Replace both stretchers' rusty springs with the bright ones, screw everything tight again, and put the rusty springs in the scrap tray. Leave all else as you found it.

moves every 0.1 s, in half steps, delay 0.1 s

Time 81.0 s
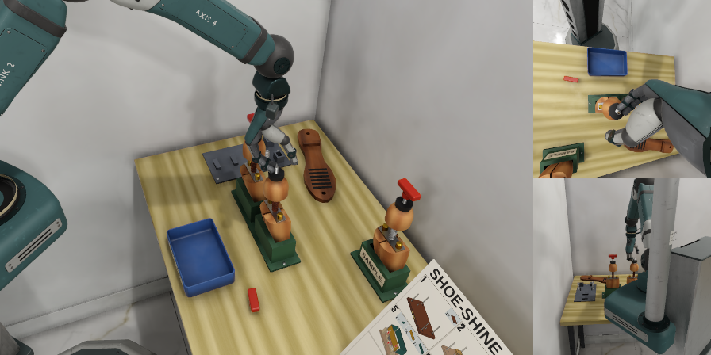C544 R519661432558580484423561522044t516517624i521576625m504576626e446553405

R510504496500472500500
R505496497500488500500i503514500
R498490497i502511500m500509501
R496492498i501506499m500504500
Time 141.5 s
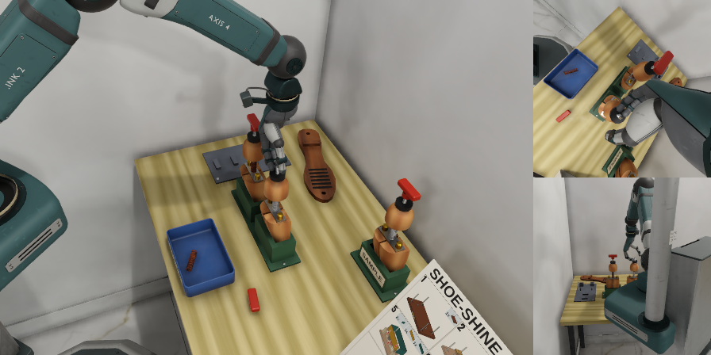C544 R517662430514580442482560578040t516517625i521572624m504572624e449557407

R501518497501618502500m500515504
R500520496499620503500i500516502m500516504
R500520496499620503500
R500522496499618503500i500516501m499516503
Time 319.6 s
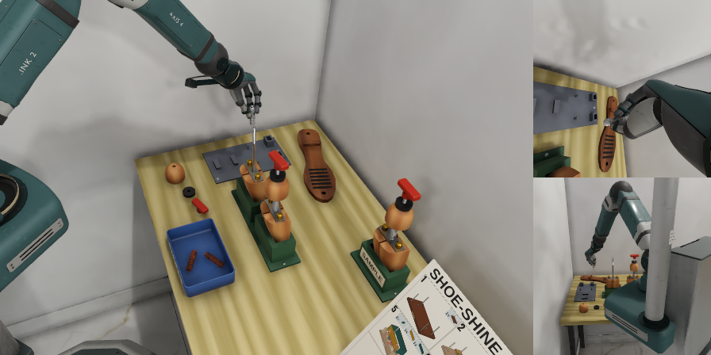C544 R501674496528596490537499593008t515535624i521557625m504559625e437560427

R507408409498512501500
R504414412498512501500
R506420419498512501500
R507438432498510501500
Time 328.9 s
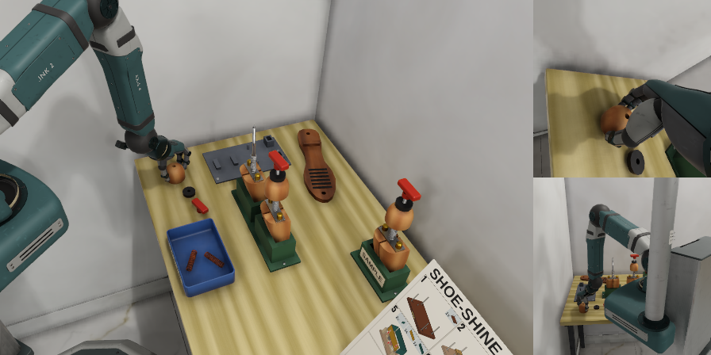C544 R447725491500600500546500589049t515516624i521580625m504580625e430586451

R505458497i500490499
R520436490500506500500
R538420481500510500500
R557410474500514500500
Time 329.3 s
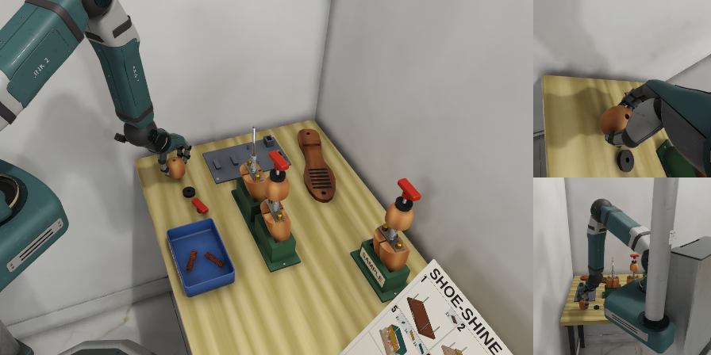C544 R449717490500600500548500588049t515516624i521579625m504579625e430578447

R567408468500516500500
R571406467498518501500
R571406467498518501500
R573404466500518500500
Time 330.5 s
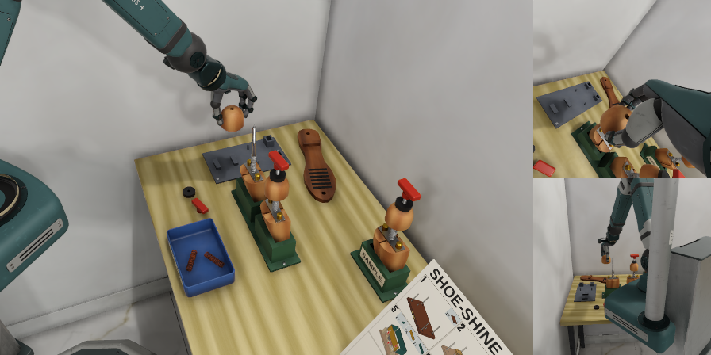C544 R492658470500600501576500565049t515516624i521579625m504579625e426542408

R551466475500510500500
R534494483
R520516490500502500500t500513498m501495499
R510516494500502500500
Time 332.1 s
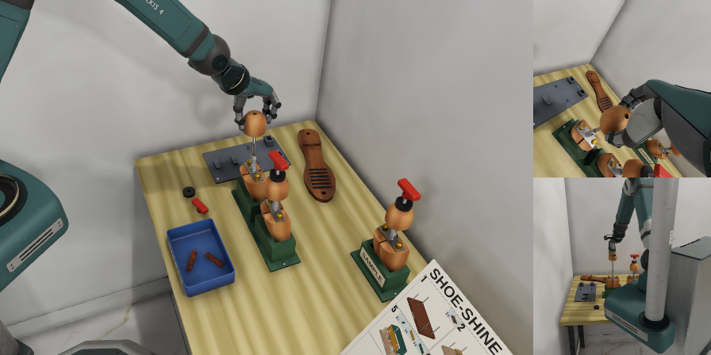C544 R504659465500600500581500558048t515516624i521579625m504579625e432545408

R499552498
R500550500
R500546500
R498540501
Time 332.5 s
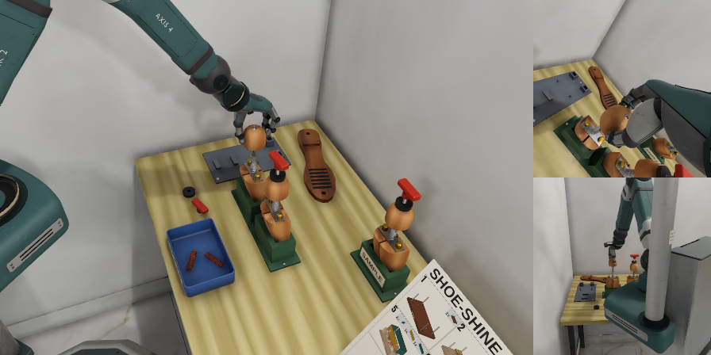C544 R504670465500600500581500558048t515516624i521579625m504579625e437550411

R498530501
R500520500
R499510498
hold
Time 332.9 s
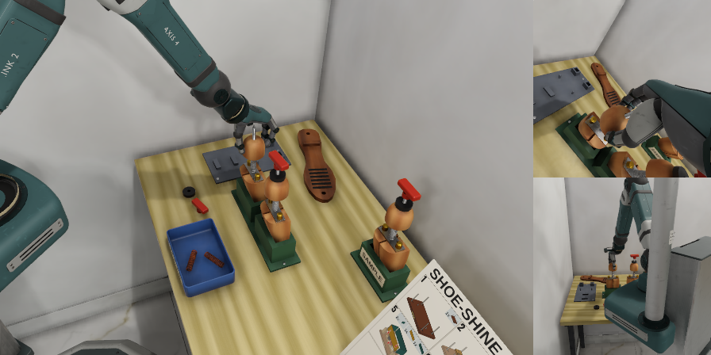C544 R504677465500600500581500558048t515516624i521579625m504579625e440553414

hold
hold
hold
Rt501510499i500493499m500496499
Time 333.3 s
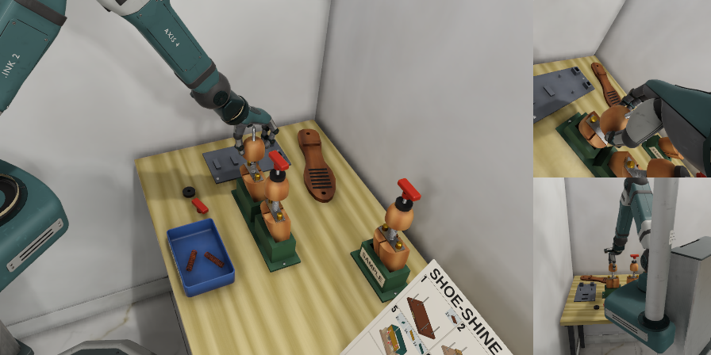C544 R504677465500600500581500558048t515516624i521579625m504579625e440554414

Rt500503500i500498500m500499500
Rt500499500i500501500m500501500
Rt500497500i500503500m500503500
Rt500495500i500505500m500505500
Rt500493500i500507500m500506500
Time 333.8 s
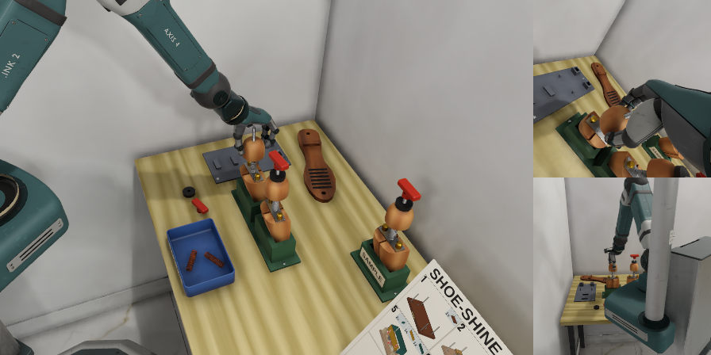C544 R504677465500600500581500558052t515514624i522580625m504581625e440554414

Rt500495500i500504500m500504500
Rt500498500
hold
hold
R500496500
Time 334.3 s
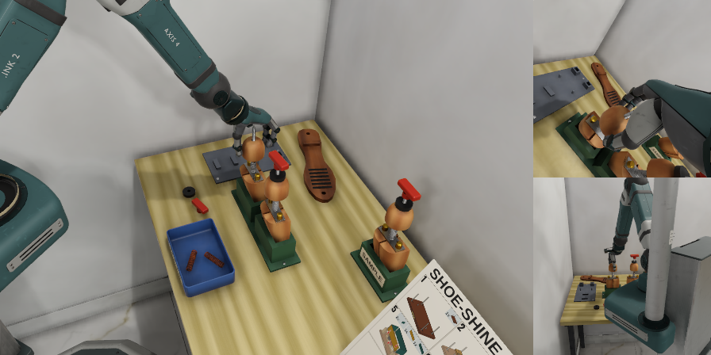C544 R504677465500600500581500558063t515508624i522586625m504586625e440553414

R500480500
R500462500500498500500
R498452504499496498500
R492456510498492497500
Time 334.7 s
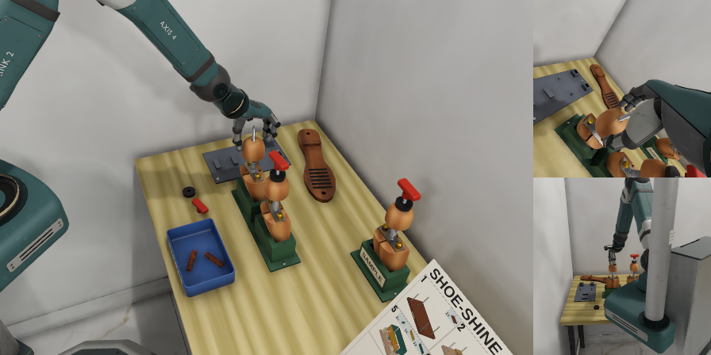C544 R504672465500600500581500559063t515508624i522586625m504586625e438551413

R479478520496484493500
R466504533495476492500
R452530540494472490500
R439552538494472490500
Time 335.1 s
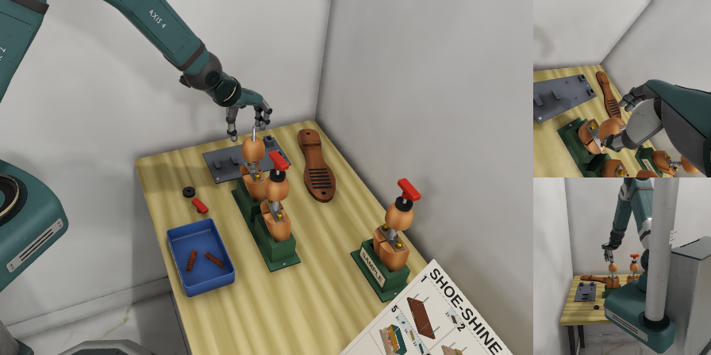C544 R499669470506600497572498569063t515508624i522586625m504586625e434548412

R433572528497480495500
R431586515501490502500
R430594506503496505500
R428600502504498507500
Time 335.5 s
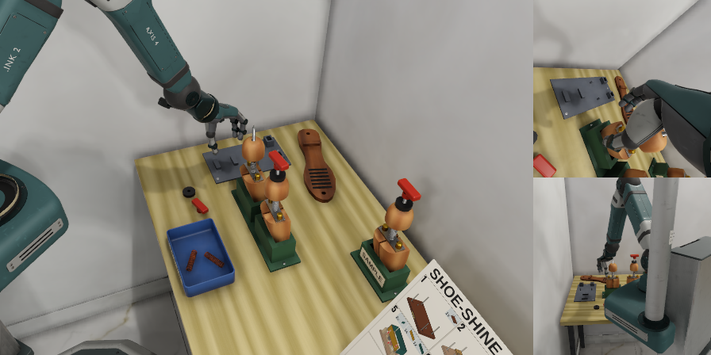C544 R485685474509600497563497578063t515508624i522586625m504586625e436554421

R428600502504498507500
R430600501503498508500
R433594499503498508500
R438586499503498508500
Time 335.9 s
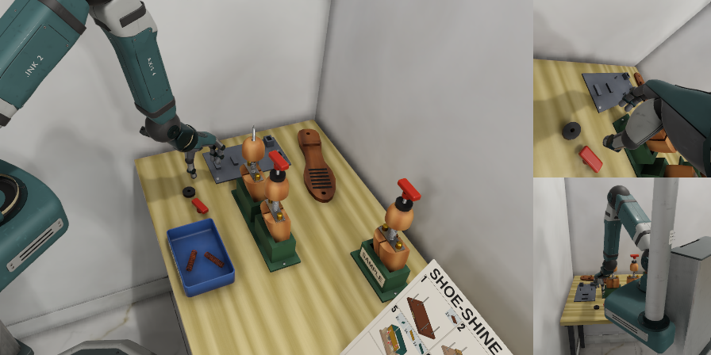C544 R470707474503600499562499579063t515508624i522586625m504586625e439567432

R452566499
R468544501502498503500
R484522501
hold
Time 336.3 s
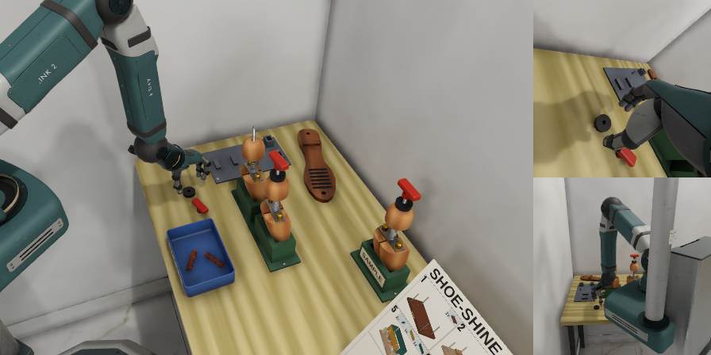C544 R461719474500600500561500579063t515508624i522586625m504586625e441579441

R498500501
hold
R498502501t500506500i500495500m500495500
R498512504
R494522506500498500500i500495500m500495500
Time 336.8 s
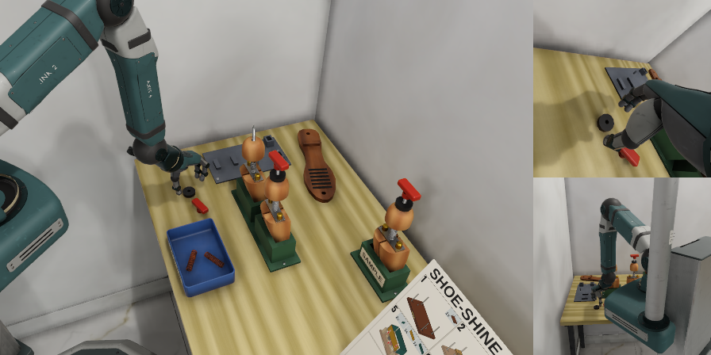C544 R460720474500600500561500579058t515511624i522583625m504584625e440580441

R493532507t500501500i500499500m501500500
R493534504500498500500t500504500i499497500m500499500
R497532502t500502500m500497500
R498526501t500504500i500497500m500498500
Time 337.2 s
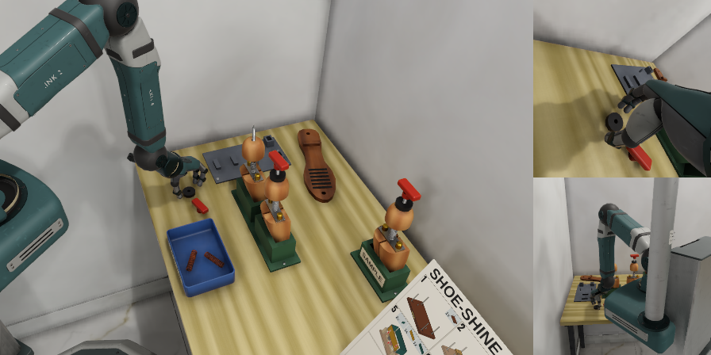C544 R459727475500600500560500580051t515515624i521580625m504581625e441585444

R500514500t500500501i500499500m500498500
Rt500499500
hold
Rt500499500
Rt500506500i500494500m500494500
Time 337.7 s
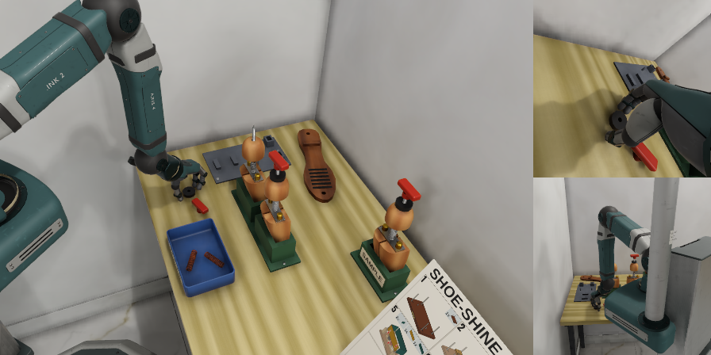C544 R459729475500600500560500580048t515516624i521578625m504578625e442588445

Rt500512500i500488500m500488500
Rm500488500
Rt500505500i500499500m499500500
Rt501507499i500498500m500499500
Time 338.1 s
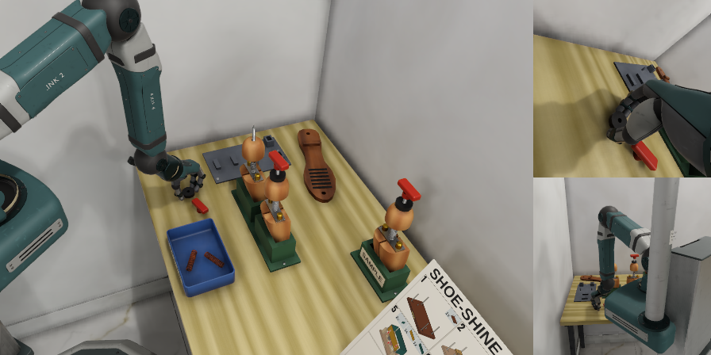C544 R459729475500600500560500580032t515521625i521568625m504568625e442588445

Rt501511498i500495499m500498499
R503500501t501515497i500491498m501494499
R502482499
R506456499t501513497i500491498m500495499
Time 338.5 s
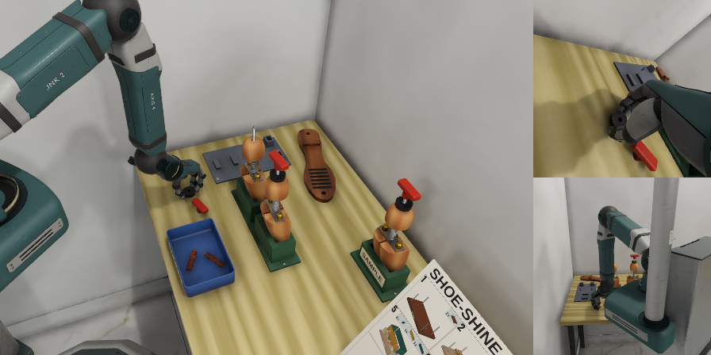C544 R459729475500600500560500580029t515525624i521568625m504568625e442588445

R521426496500504500500
R538406493500508500500i499491498
R550394490500510500500
R556390488500512500500
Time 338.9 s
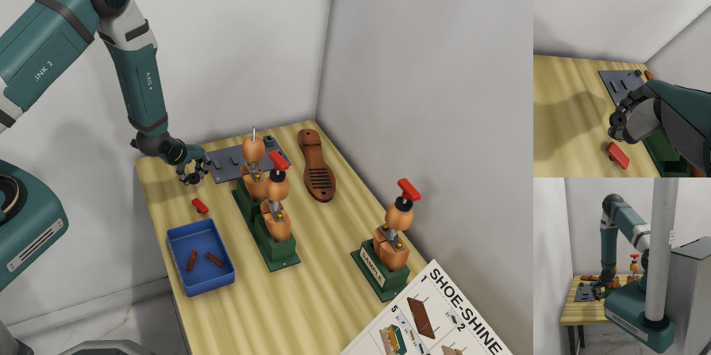C544 R465712474500600500563500578028t515525624i521568625m504568625e440575439

R561390488498512501500
R563392487498512501500
R564390486500512500500
R564390486500512500500
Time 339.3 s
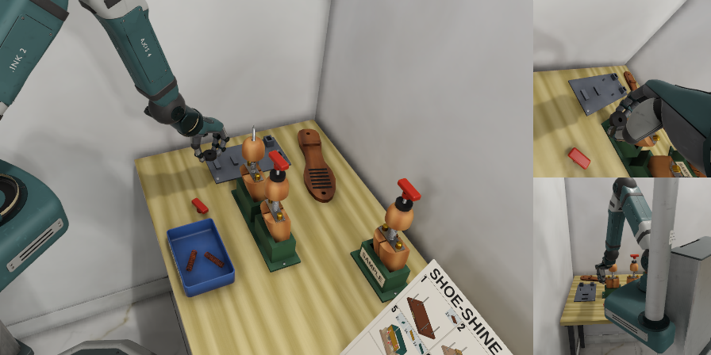C544 R477688472500600500570500572028t515525624i521568625m504568625e436557425

R564390486500510500500
R564394486499510498500
R565402483500512500500
R566414480500512500500
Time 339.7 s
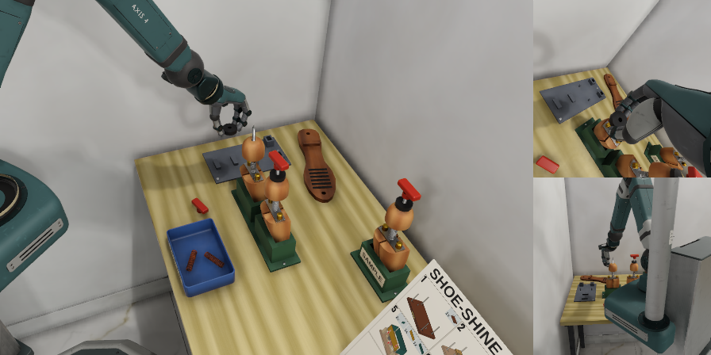C544 R491665469501600500575500566028t515525624i521568625m504568625e429546412

R559436477500512500500
R548462479500510500500
R534496486500506500500
R521520492500504500500
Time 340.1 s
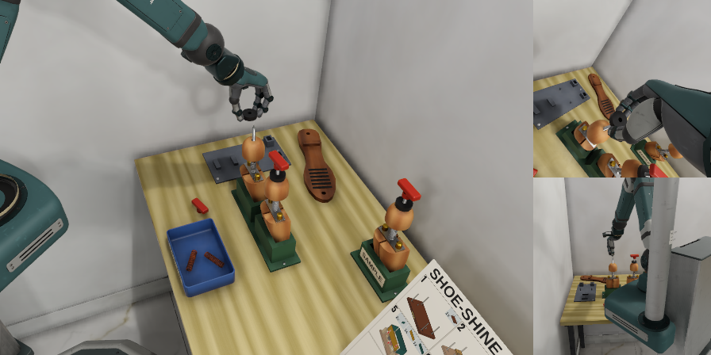C544 R502653465500600500580500560028t515525624i521568625m504568625e427542406

R508520495
hold
hold
R500500500
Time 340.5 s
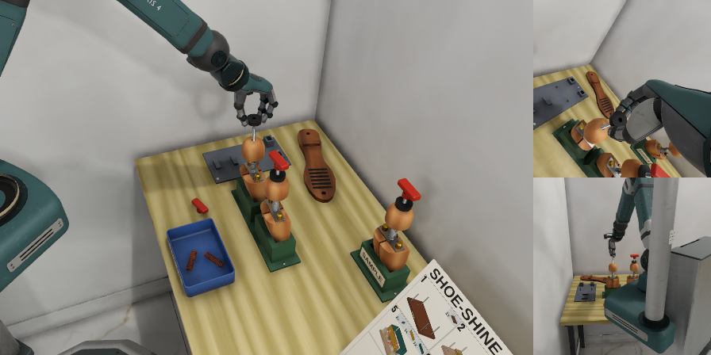C544 R504656464500600500581500558028t515525624i521568625m504568625e430544407

hold
R503510501
R503518501
R501524502
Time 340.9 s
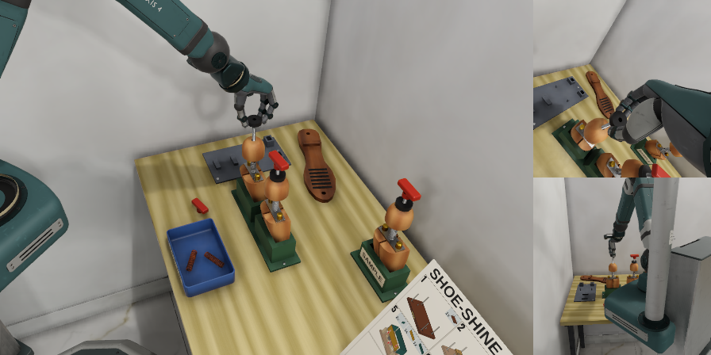C544 R504658465500600500581500559028t515525624i521568625m504568625e430544407

R501526502
R500530500
R500536500
R500532500
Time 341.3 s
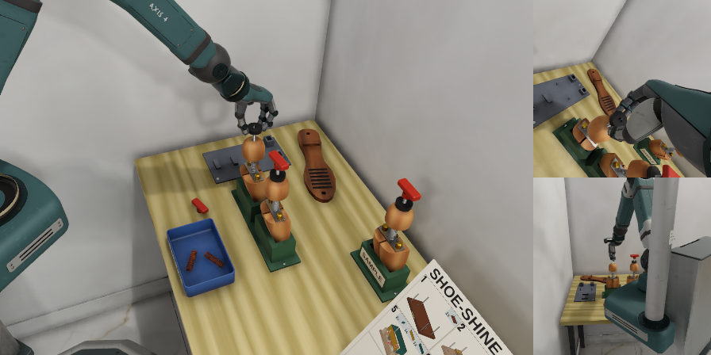C544 R504664465500600500581500559028t515525624i521568625m504568625e433547409

R500524500
R500512500
hold
hold
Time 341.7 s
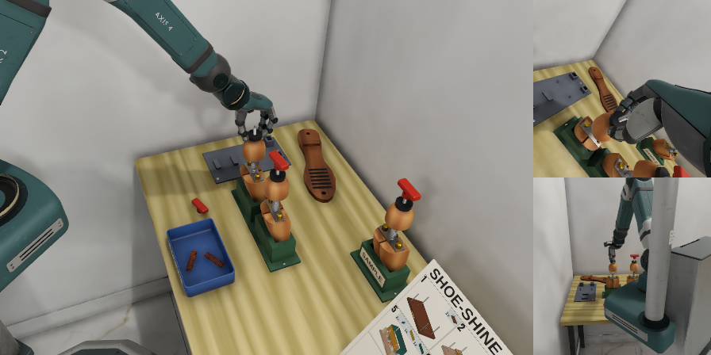C544 R504668465500600500581500559028t515525624i521568625m504568625e436549411

Rt500509498i500493498
Rt500503500i500498500m500499500
Rt500499500i500501500m500501500
Rt500497500i500504500m500504500
Rt500496500i500505500m500506500
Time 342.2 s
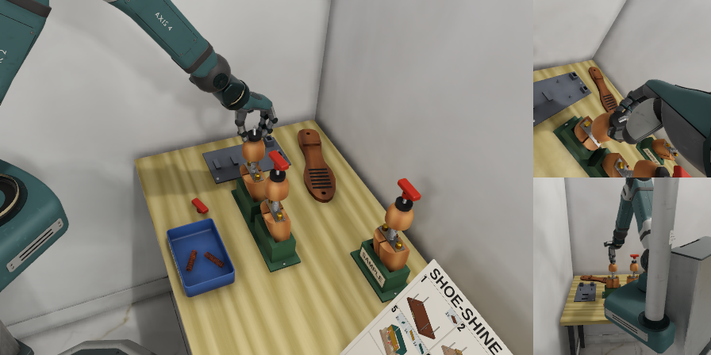C544 R504668465500600500581500559030t515523625i521568626m504568625e436549411

Rt500493500i500508500m500508500
Rt500496500i500506500m500505500
Ri500503500
hold
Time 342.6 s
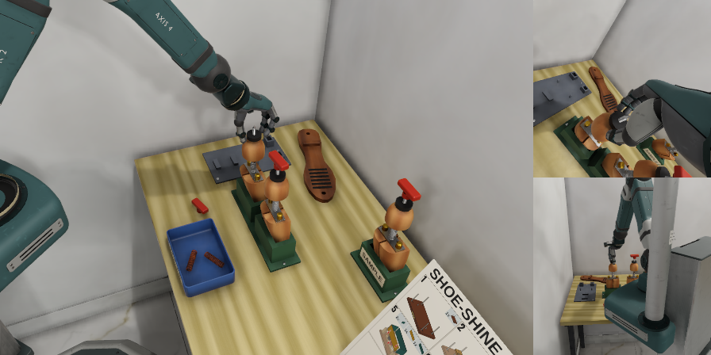C544 R504668465500600500581500559044t515517625i521576625m504576625e436549411

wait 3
R500496500
R500482500497496499500
R500466500492490498500
R497460499475466494500
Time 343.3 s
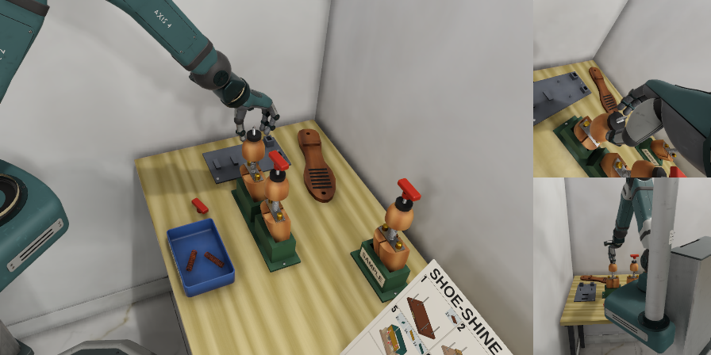C544 R504666465500600498580501560044t515517625i521576625m504576625e435548410

R496464500457438491500
R497472499450422491500
R497478499448414492500
R497482499449408494500
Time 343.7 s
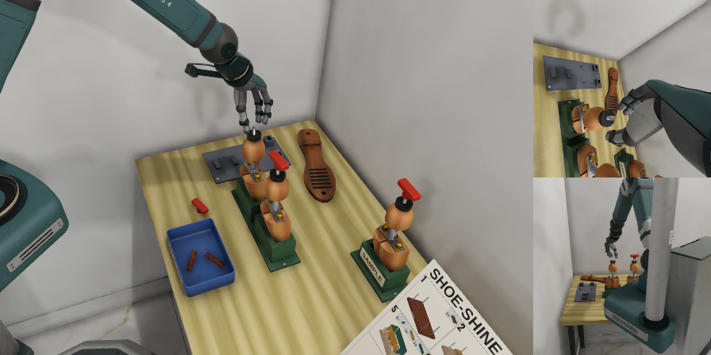C544 R504658463514595471545520587044t515517625i521576625m504576625e432546410

R497484499452406495500
R500486500456404497500
R499488498460404499500
R501490497463402502500
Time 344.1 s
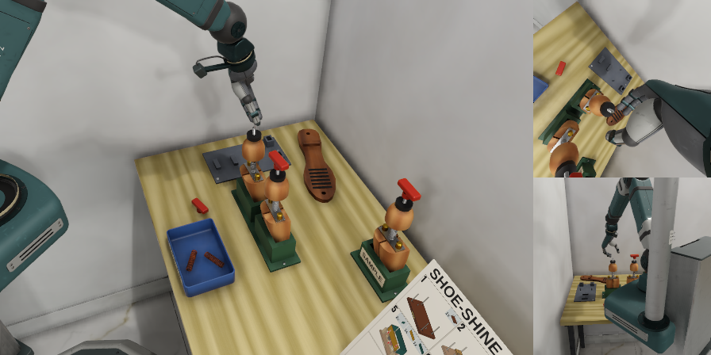C544 R505654463543581461483550585044t515517625i521576625m504576625e433548413

R502492499465400505500
R503498498469400507500
R505502497473400510500
R505510497479408511500
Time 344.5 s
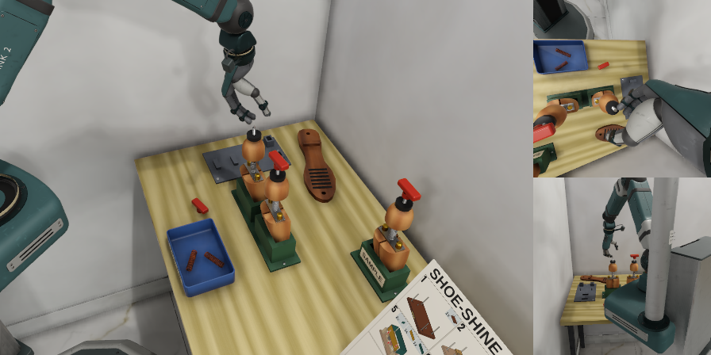C544 R506653463563576482433564537044t515517625i521576625m504576625e435550415

R506518499484422512500
R504526500491450508500
R502530499496476505500
R500520500
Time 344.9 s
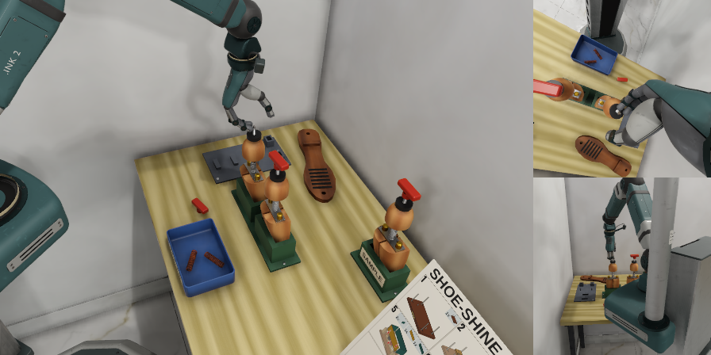C544 R506658464560580505421560494044t515517625i521576625m504576625e438554417

hold
hold
hold
R500508500
R500518500
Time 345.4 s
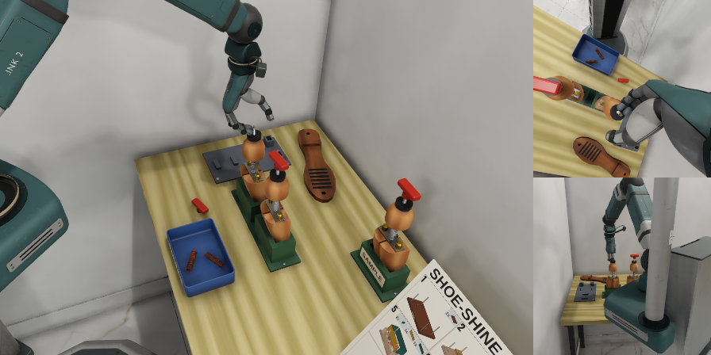C544 R506659464560580505420560493044t515517625i521576625m504576625e439555418

R500522500500502500500
R497522499500508500500
R500520500500530500500i500505501m500505501
R503518501500556500500i500508501m500508502
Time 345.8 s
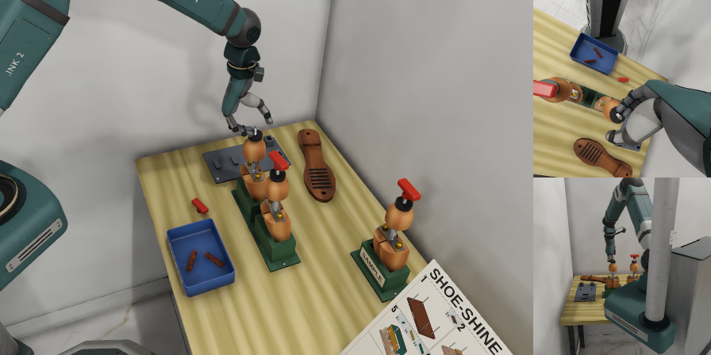C544 R506662464560580502420560497037t515517625i521569624m504570623e440556419

R503516501500582500500i500510501m500510503
R500514500500602500500i500512502m500511504
R502514499500614500500i500514502m500513504
R502516499500618500500i500514502m500514504
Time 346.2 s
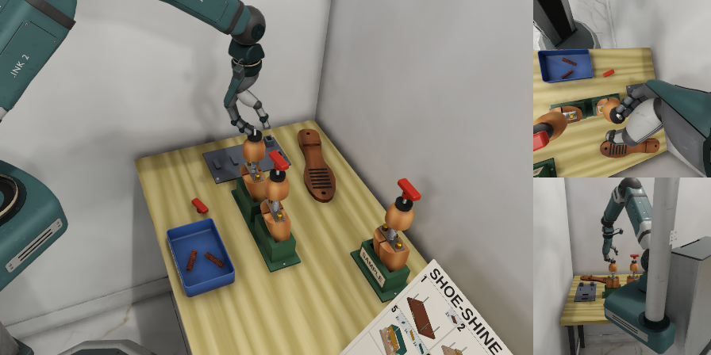C544 R505662463550580466434560545038t515517625i521570624m504570623e441558421

R502518499500618500500i500515501m500514504
R502518499498616501500i500516501m500514504
R502518499499616503500m500515504
R501520497499618503500i500517501m500515504
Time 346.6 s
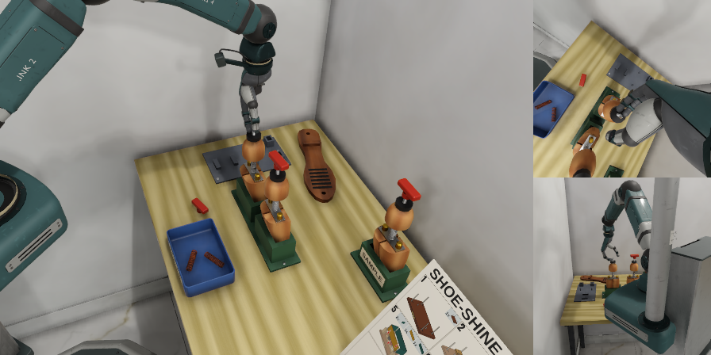C544 R503661463508580441491560580040t515517625i521572625m504573624e444562422

R500520496499618503500m501515504
R500522496499616503500i500517501m501516504
R500522496498616504500i500517500m501515503
R500522496499618506500i500517500m500515503
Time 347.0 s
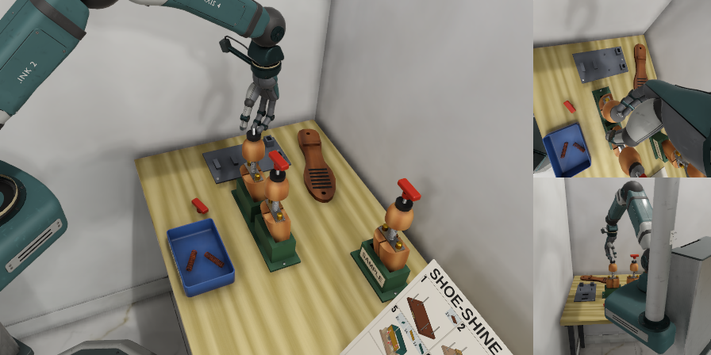C544 R502661464461581457555558560042t515517625i521574625m504575625e446562420

R498524497499618506500m500515503
R496524498499616506500i500516500
R496524498497616507500i500516500
R496524498497618507500
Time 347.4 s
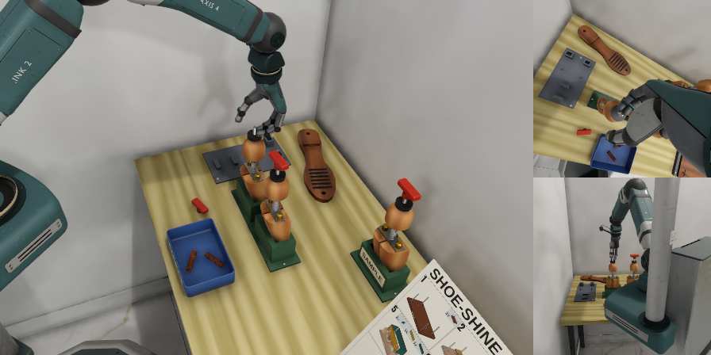C544 R502661465442581503581558499044t515517625i521576625m504576625e446560417

R496526498499616506500
R496526500499616506500
R496524500499616506500i500516500
R497526502499618506500
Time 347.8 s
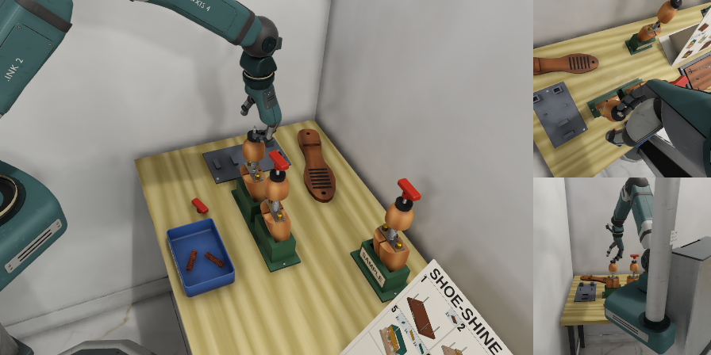C544 R503661466463580548552560439044t515517625i521576625m504576625e444556414

R496526500498618504500
R497526502498616504500
R497526502499612503500
R498524504499604503500
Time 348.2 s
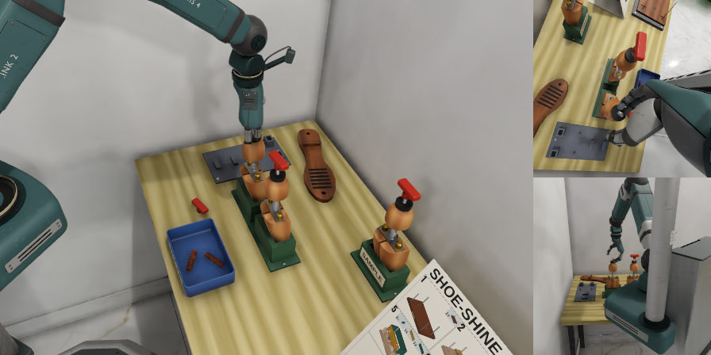C544 R505661466510580560487561421044t515517625i521576625m504576625e441554414

R498522504498584501500
R500516504500558500500
R504504507500528500500
R505494508500502500500
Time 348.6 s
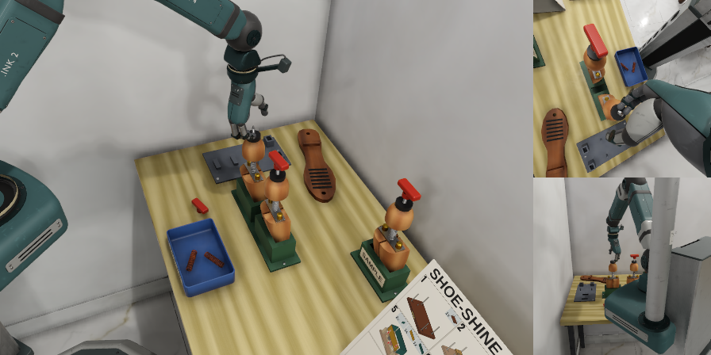C544 R506660466539580546448560439047t515517625i521579625m504579626e439554416

R502492503502470499500i500510500
R498494497502440499500i500505500m500504500
R497496495502414499500i500500501m500500499
R499498498500396500500i500494501m500495499
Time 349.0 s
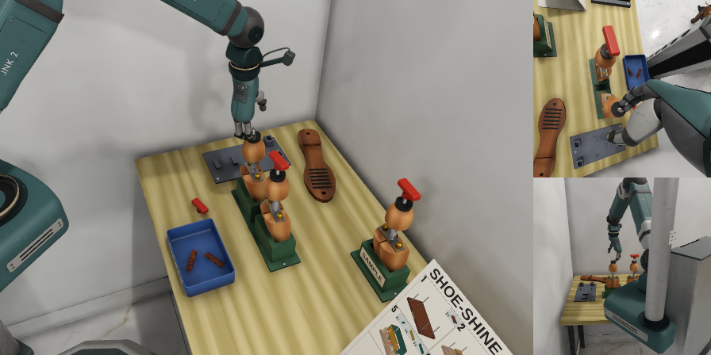C544 R505659467523580555469560426057t515517624i521590626m504588628e439553415

R499500503500388500500i500489500m500490498
R499500503500384500500i500489499m500491498
R499500503502384499500m500493499
R499502503502384499500
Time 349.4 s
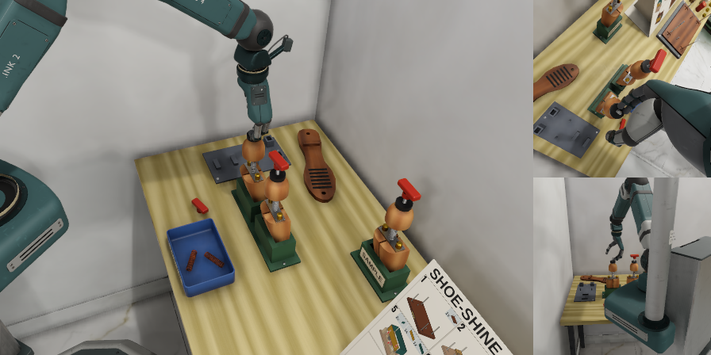C544 R503658467475580555533560427046t515517625i521578626m504578625e441554414

R498504501500386500500
R498502501500384500500i500499500
R497500502500384500500
R496500500500386500500
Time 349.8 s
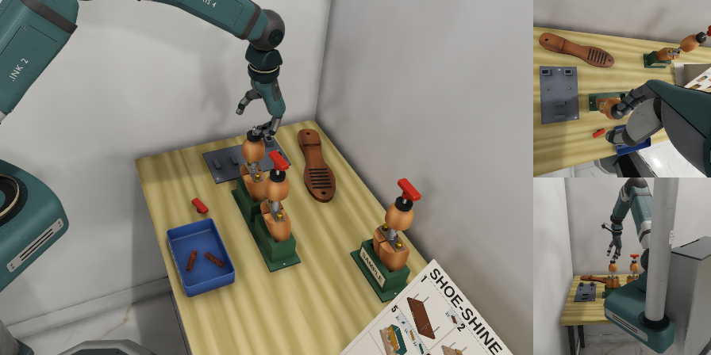C544 R502659466442580517577560478044t515517625i521576625m504576626e444557415

R497502499500386500500
R497502499500386500500
R497502499500384500500
R498500497500384500500
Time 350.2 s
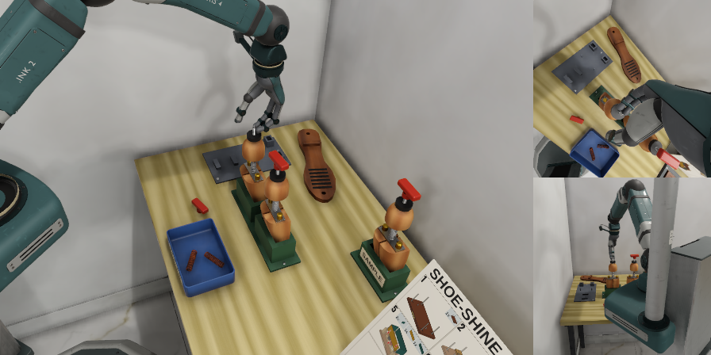C544 R502659464449580468567560543044t515517625i521576625m504576626e446561418

R498500497500384500500
R499500498500384500500
R499502498500384500500
R501502497500386500500
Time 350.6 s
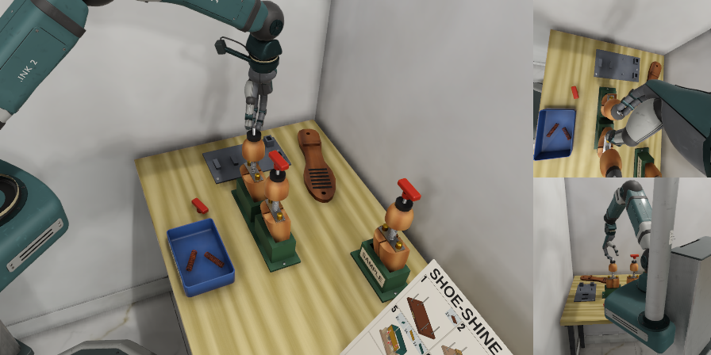C544 R503659462491580440511560579044t515517625i521576625m504576626e445561420

R501500497500386500500
R501500497500386500500
R501502497500384500500
R502500499500384500500
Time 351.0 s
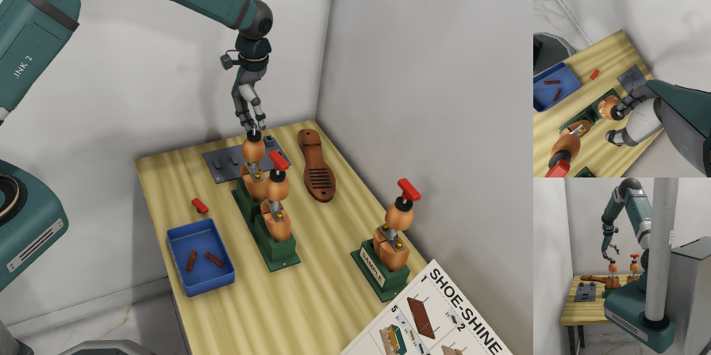C544 R505659462540580455448560561044t515517625i521576625m504576626e442559421

R502500499500386500500
R503502498500386500500
R503502498498392501500
R503500501498400501500
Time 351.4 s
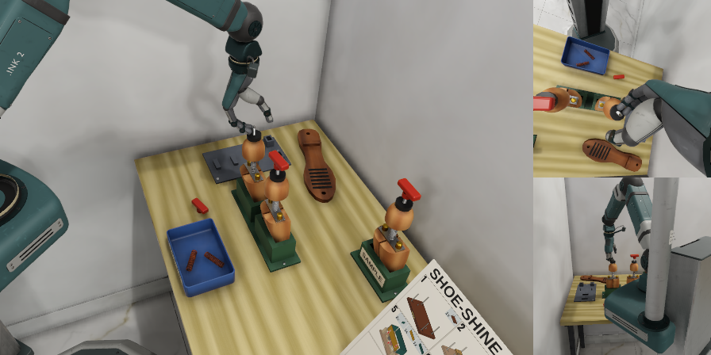C544 R506659464560580500420560501044t515517625i521576625m504576626e439555419

R501500502500424500500
R500500500500448500500
R500500500500472500500
hold
